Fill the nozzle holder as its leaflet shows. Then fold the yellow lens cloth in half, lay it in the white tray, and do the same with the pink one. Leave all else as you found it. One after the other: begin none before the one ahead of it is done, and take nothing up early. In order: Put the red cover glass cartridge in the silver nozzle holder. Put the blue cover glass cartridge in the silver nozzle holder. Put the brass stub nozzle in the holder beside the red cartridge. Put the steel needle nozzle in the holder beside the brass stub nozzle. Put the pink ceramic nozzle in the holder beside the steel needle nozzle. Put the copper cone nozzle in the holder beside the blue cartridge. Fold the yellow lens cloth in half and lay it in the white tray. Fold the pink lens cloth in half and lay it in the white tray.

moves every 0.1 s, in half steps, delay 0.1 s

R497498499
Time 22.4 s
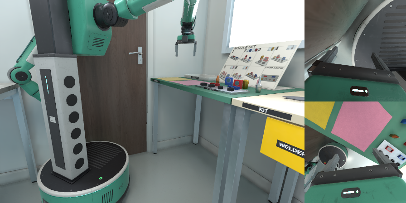C514 R557488524499600500590501456110e540414435 L339646535505600508579501438110e301518486

B500497498
B498488494
B497477488
B495465482
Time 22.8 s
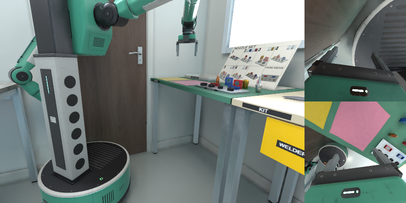C514 R560488521500600500589500455110e542414432 L342646534505600508578501438110e302518485

B493455476
B492447472
B491441468
B490437466
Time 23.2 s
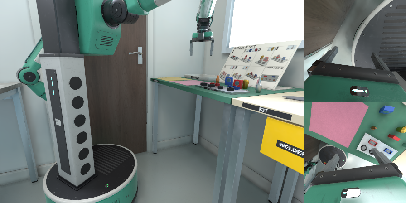C514 R579488495499600500586500448110e553414411 L363646526505600508573501432110e318518480

B489436466
B490437466
B490438467
B491444470
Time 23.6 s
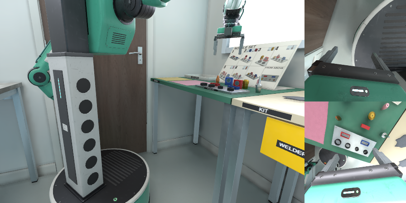C514 R602488458499600500580501440110e567414378 L390646511506600507566502425110e340518471

B492450473
B494458477
B496468483
L498500501 B497480489
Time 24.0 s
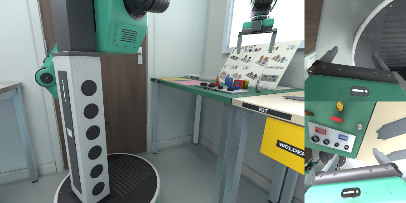C514 R616488430499600500575501434110e575414351 L409646499506600507560502420110e357518462

hold
hold
hold
hold
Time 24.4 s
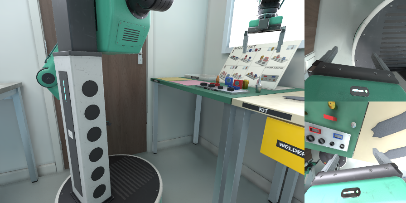C514 R617488425499600500574501433110e577414344 L412646497507600507559501419110e361518460

hold
hold
hold
hold
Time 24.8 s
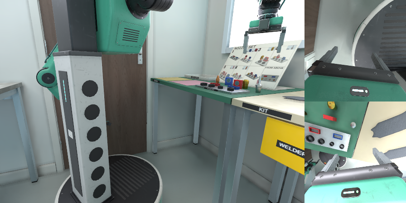C514 R618488425499600500574501433110e577414344 L412646497507600507559502419110e361518460

hold
hold
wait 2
R500500500500504500500e501510497
R501506497503508501500e500518496
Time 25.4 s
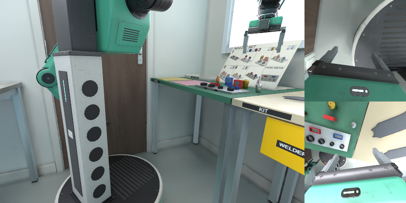C514 R618488425499600500574501433110e577414344 L412646497507600507559502419110e361518460

R503512497503510501500e500528491
R505516498503512501500e506544493
R507520501503516503500e506550495
R508524507504518505500e508556499
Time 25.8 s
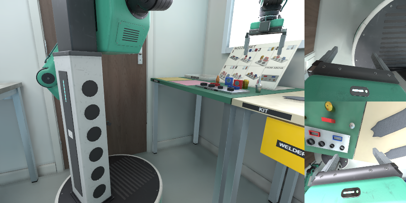C514 R619491425498600502569503428110e577420343 L412646497507600507559502419110e361518460

R507526515502518505500e512564503
R504528524502518504500e520568511
R504530533502518504500
R503528545502516504500e525572530
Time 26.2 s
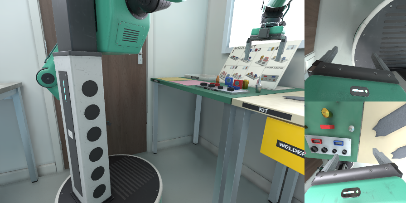C514 R621497428495600505558507419110e580434344 L412646497507600507559502419110e361518460

R502524554499514503500e529564540
R502518563499512503500e531556550
R501512570498512501500e533552558
R500506572497510499500e533542562
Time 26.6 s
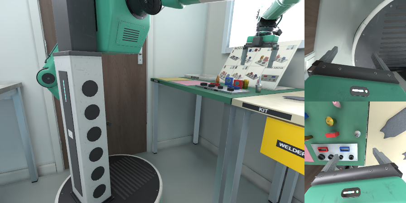C514 R622503439493600505549508413110e586448352 L412646497507600507559502419110e361518460

R499500571497508497500e531530563
R498492569496506495500e528522562
R496488563495504494500e526510556
R496486554497504493500e521506552
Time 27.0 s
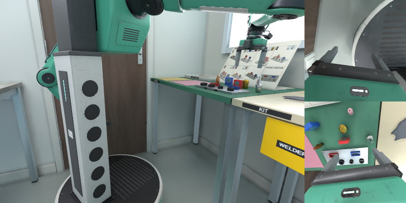C514 R622503454494600503544505410110e593455366 L412646497507600507559502419110e361518460

R496486546498504495500e516502541
R497488537498502495500e513500534
R498488525
R498492514499500498500
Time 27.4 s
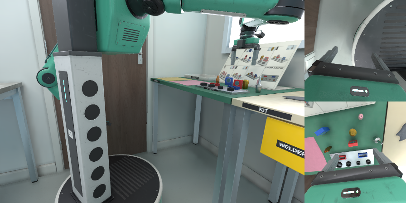C514 R622501465499600500542501409110e597456376 L412646497507600507559502419110e361518460

hold
hold
hold
hold
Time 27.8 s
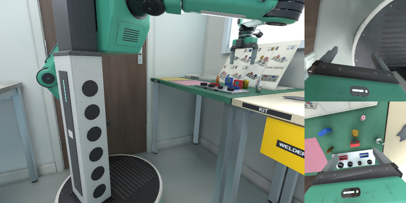C514 R622500467500600500542500409110e597456378 L412646497507600507559502419110e361518460

R497496499
R496494500
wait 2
R497500499500500500488
R497518499
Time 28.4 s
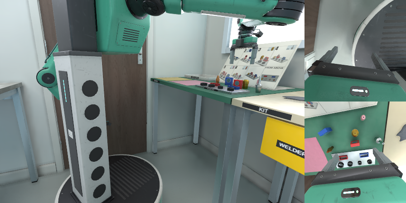C514 R622500467500600500542500409110e597456378 L412646497507600507559502419110e361518460

R497538499500500500469
R498558501
R498566501499500498491
R496558500
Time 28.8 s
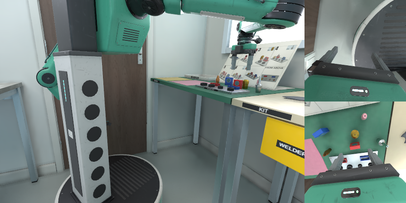C514 R622510466499600500542500409071e597458377 L412646497507600507559502419110e361518460

R497538499
R497516499
R497504499
hold
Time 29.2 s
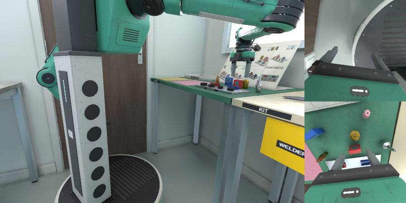C514 R622517466500600500542500409070e596461377 L412646497507600507559502419110e361518460

hold
R498512501500502500494
R496530502500502500488
R496538502
R496536502
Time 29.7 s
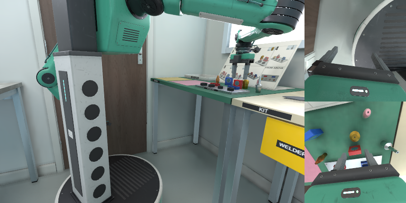C514 R622521467500600499541500409058e596462378 L412646497507600507559502419110e361518460

R498530501
R498522501
R497510499
hold
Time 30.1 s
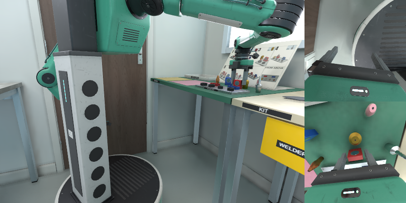C514 R622528467500600499541499409058e595465378 L412646497507600507559502419110e361518460

hold
R498498501502500499474
R498498501
hold
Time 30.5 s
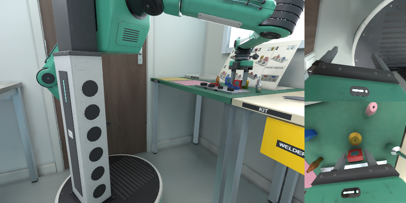C514 R622529467500600500541500409057e595465378 L412646497507600507559502419110e361518460

hold
hold
hold
R496478500
R490462502e504482500
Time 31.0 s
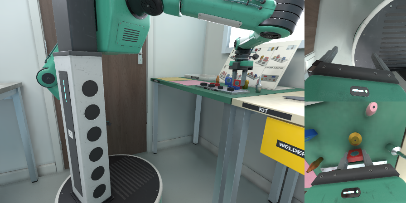C514 R621528467500600500541500409043e595465378 L412646497507600507559502419110e361518460

R468460512
R444468526500502500500
R426478531
R419484535500502500500
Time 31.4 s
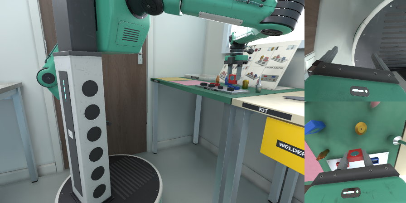C514 R613521470500600500540500408043e596463378 L412646497507600507559502419110e361518460

R423490533500502500500
R430492530
R446494522498502501500
R465496514
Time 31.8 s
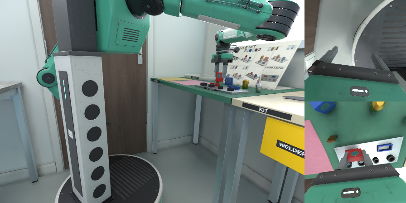C514 R598519477500600500539500408043e596466383 L412646497507600507559501419110e361518460

R479496507501502502500
hold
hold
hold
